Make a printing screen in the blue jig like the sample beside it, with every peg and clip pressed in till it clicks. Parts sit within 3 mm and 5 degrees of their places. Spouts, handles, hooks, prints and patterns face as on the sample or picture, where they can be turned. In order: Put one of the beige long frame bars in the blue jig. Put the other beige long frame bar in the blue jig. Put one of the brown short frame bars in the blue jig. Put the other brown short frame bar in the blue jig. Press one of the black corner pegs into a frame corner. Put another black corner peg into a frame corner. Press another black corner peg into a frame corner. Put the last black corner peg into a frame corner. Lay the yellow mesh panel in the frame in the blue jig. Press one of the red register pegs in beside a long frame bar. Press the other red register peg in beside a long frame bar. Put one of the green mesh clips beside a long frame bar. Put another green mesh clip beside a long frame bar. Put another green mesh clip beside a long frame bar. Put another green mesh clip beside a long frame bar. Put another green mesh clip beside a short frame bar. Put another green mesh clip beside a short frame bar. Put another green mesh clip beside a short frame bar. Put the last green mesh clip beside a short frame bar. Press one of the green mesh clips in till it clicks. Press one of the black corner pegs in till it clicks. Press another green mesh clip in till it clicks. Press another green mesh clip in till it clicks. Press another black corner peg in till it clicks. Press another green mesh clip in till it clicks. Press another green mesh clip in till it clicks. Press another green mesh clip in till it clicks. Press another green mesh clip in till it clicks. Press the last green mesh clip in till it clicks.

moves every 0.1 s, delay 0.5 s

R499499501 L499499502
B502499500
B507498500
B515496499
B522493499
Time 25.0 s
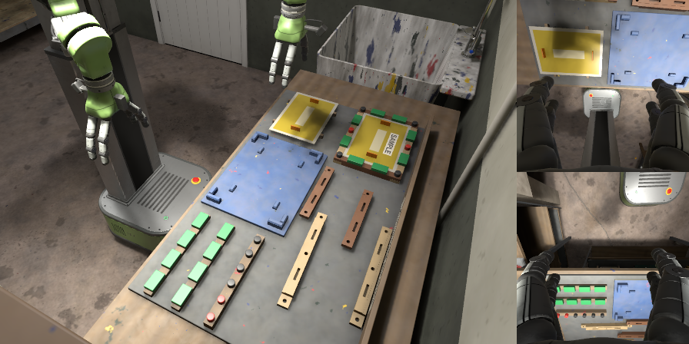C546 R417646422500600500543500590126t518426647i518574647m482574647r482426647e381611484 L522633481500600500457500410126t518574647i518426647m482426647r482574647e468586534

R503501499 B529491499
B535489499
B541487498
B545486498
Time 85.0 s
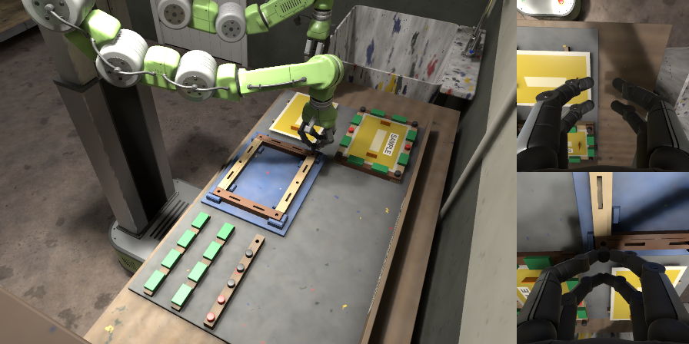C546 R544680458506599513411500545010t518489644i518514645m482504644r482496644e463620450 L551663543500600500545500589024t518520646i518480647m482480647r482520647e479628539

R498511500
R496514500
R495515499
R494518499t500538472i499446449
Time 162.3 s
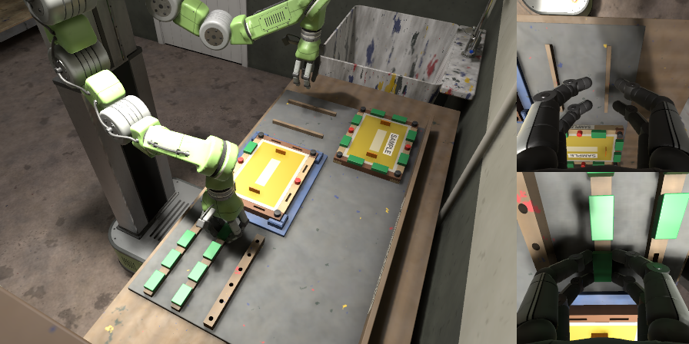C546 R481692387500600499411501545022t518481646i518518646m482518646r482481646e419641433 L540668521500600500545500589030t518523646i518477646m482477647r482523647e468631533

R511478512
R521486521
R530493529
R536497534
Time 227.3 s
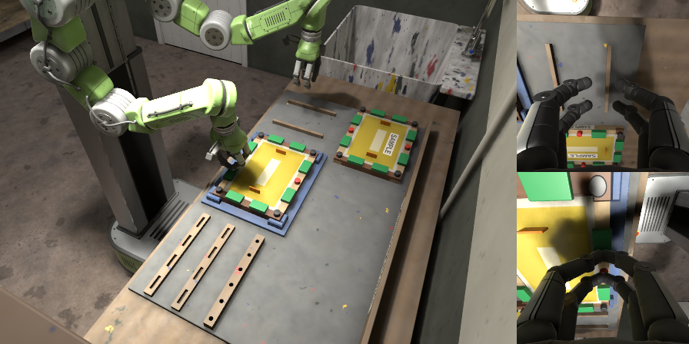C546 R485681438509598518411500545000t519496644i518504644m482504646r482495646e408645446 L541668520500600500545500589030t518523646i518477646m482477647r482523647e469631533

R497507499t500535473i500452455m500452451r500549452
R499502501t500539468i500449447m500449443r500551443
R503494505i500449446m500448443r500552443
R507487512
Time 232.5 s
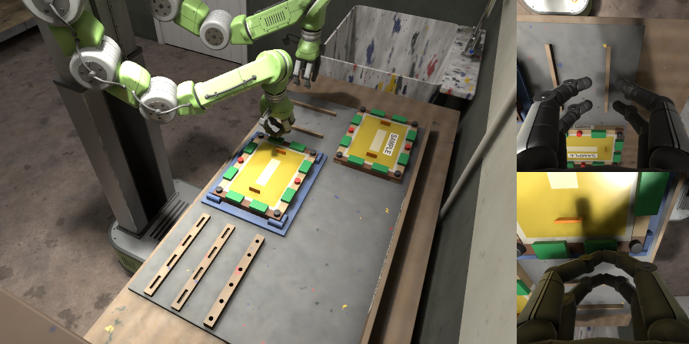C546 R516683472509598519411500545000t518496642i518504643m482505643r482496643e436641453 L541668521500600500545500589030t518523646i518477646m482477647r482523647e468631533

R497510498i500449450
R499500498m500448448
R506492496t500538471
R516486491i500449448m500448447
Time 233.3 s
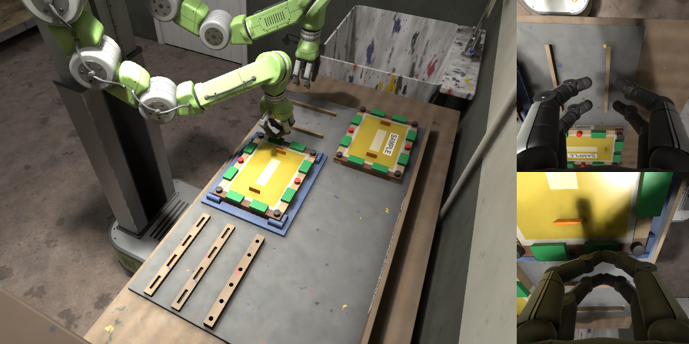C546 R517683472509598518411500545000t518496642i518504644m482505644r482496644e436641453 L541668521500600500545500589030t518523646i518477646m482477647r482523647e469631533

R505515495
R497516498t501535472i500449449m500449450r500549451
R494517499t500530477i500454459m500454459r500545460
R494521499t500525483i500460469m500460468r500539469
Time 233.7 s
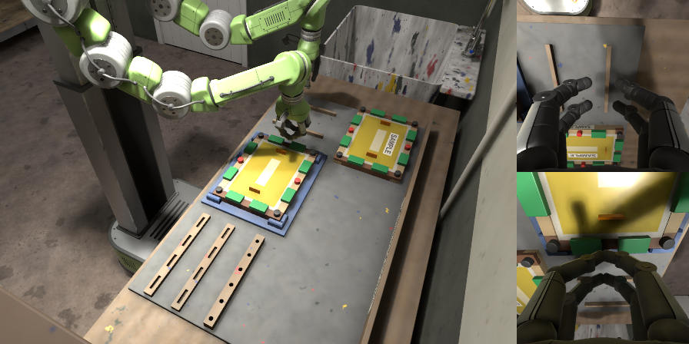C546 R527680467509598519411500545000t518497643i518505644m482505644r482496644e446635451 L540668521500600500545500589030t518523646i518477646m482477647r482523647e468631533

R495521499t500536469i500450448m500450446r500550447
R495519498i500449448m500449445r500551446
R497513498m500449446
R499503499t500537470
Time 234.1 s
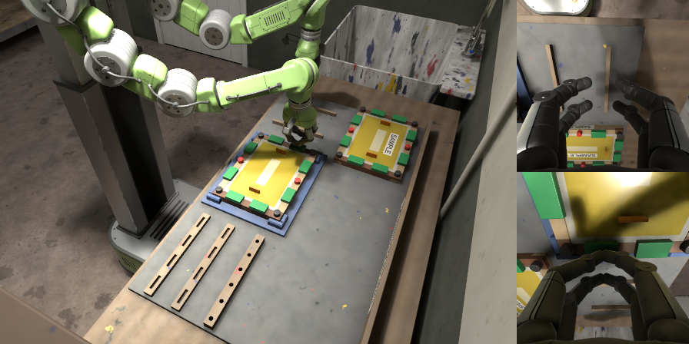C546 R532683464510598518411501545000t518496643i518504644m482505644r482496644e450634450 L540668521500600500545500589030t518523646i518477646m482477647r482523647e468631533

R504494496
R513487491m500448446
R521487488t500537470i500448446r500552446
R524495486
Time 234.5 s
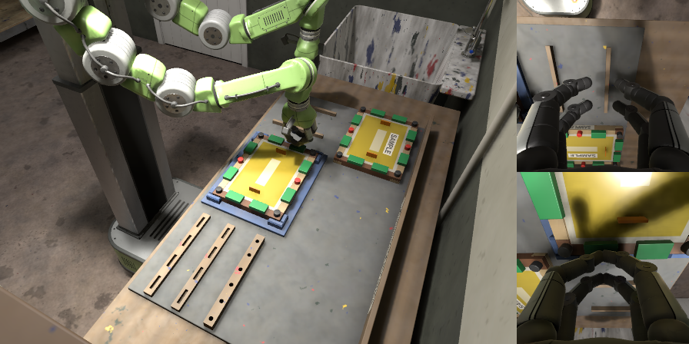C546 R532683464511598517411502546000t518496643i518504643m482504644r482496644e450634451 L540668521500600500545500589030t518523646i518477646m482477647r482523647e469631533

R519504488
R509512493
R500514497
R496512499t501535472i500450450m500450450r500550450
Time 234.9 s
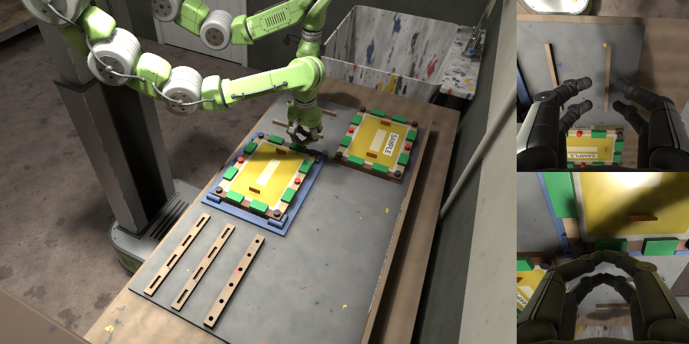C546 R535681462509598518411500545000t518496643i518505644m482504644r482496644e453631450 L541668521500600500545500589030t518523646i518477646m482477647r482523647e469631533

R496508500t501530478i500454460m500454459r500545459
R498500499t500525483i500460470m500460468r500540468
R497493494t500536469i500450448m500450446r500550446
R492488484t500537469i500449446m500449445
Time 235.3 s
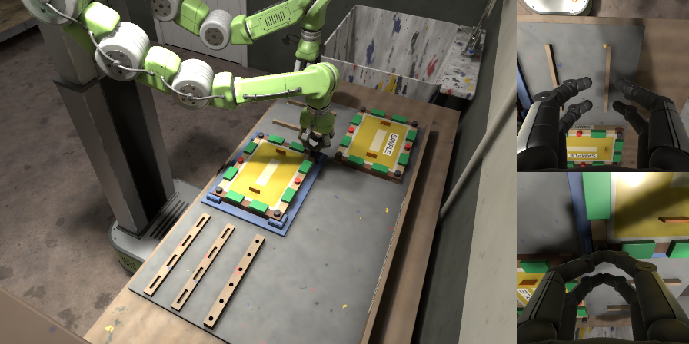C546 R544683458509598519411500545000t518496643i518505644m482505644r482496644e460625448 L541668521500600500545500589030t518523646i518477646m482477647r482523647e468631533

R486489474r500551446
R481495466
R483503469m500448446
R489511481
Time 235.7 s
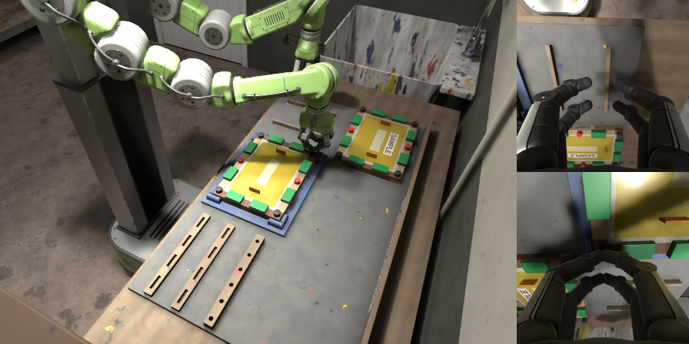C546 R543682458509598518411500545000t518496643i518504644m482505644r482496644e460625448 L540668521500600500545500589030t518523646i518477646m482477647r482523647e468631533

R495515493t500537470i500448446r500552446
R496517498t500533475i500452454m500452454r500548455
R495518500t500528480i500457464m500457463r500543464
R495521500t500522485i500463473m500463472r500536472
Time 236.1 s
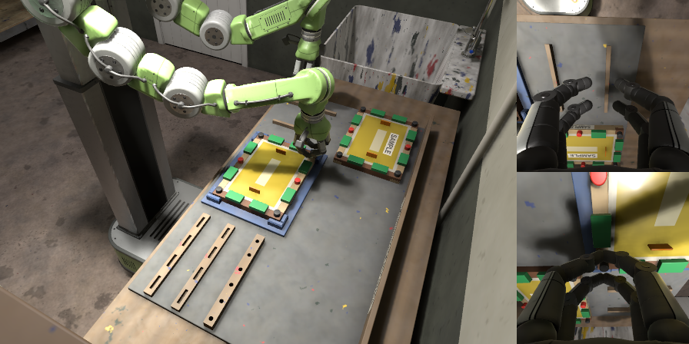C546 R539679448510598519411500546000t519496643i518505644m482505644r482496644e456628443 L541668521500600500545500589030t518523646i518477646m482477647r482523647e468631533

Rt500534472i500452453m500451451r500548451
R496519499t500536469i500450448m500449445r500550445
R497511499
R499501499t500537470i500449449r500551446
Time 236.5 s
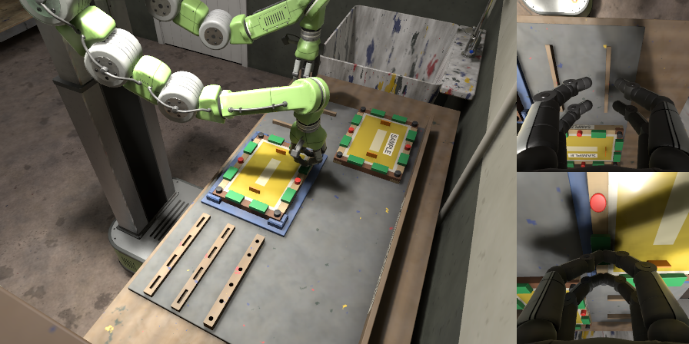C546 R536683443511598518411501546000t519496643i518504644m482505644r482496644e454630441 L540668521500600500545500589030t518523646i518477646m482477647r482523647e468631533

R501493499m500448446
R501487499i500449448
R499486500i500448446
R497492501i500447445r500552445
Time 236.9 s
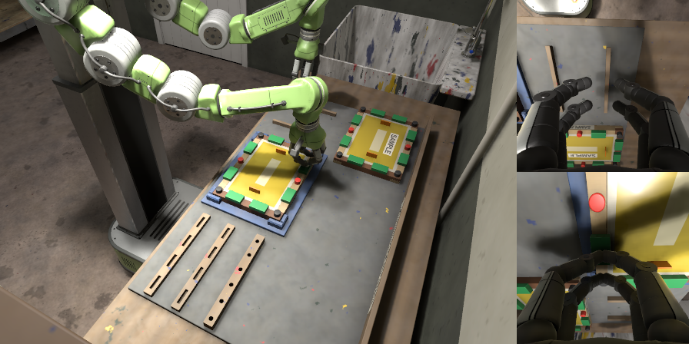C546 R536683443511598517411502546000t519496642i518504643m482505644r482496644e454630442 L540668521500600500545500589030t518523646i518477646m482477647r482523647e469631533

hold
hold
hold
R495500489t500534473i500449449m500450449r500550449
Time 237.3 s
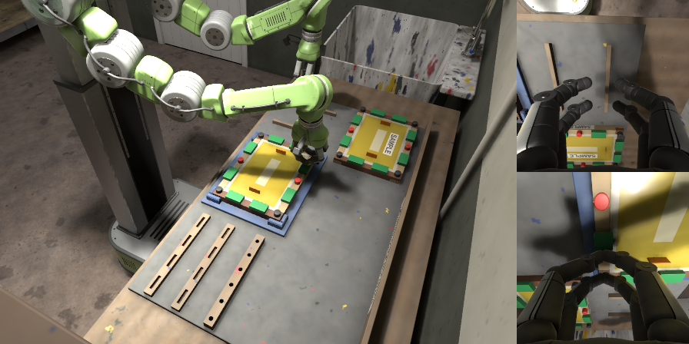C546 R537680442510598518411500546000t519497642i518505644m482505644r482496644e455629441 L541668521500600500545500589030t518523646i518477646m482477647r482523647e469631533

R489499479t500529479i500454459m500454459r500545459
R484500470500499500500t500524484i500459468m500460468r500540468
R483502468t500519488i500466477m500467476r500533476
R487508477t500513492i500474485m500474484r500525484
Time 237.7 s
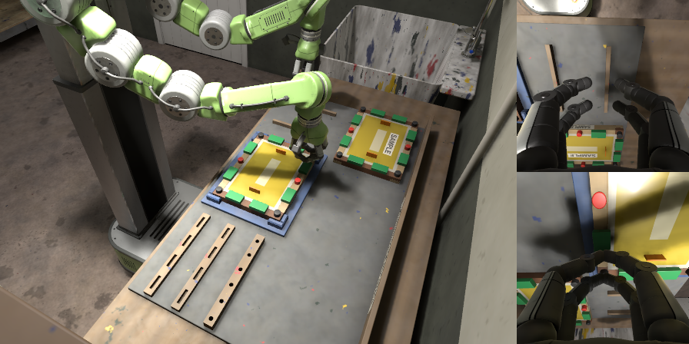C546 R537679443510598519411500545000t519497642i518505644m482505644r482496644e455629441 L540668521500600500545500589030t518523646i518477646m482477647r482523647e468631533

R493514491t500507496i500483492m500483491r500516491
R496515498t500500499i500493497m500493496r500506496
R497511500t500496501i500500501m500499500r500500499
R498506500500500501500i500501501m500500499
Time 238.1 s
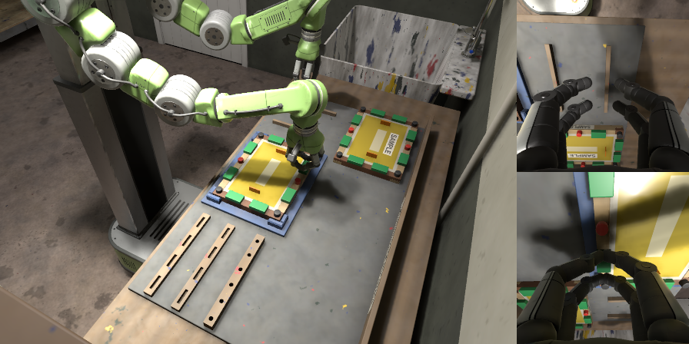C546 R532679433510598519411500545000t519496643i518505645m482505645r482496644e452630438 L541668521500600500545500589030t518523646i518477646m482477647r482523647e468631533

R499499498t500507497i500490497m500487494r500513494
R498492492t500518491i500478488m500474484r500526485
R493487484t500519491i500476486m500473484r500527484
R486489474t500519490i500475484m500472483r500528483
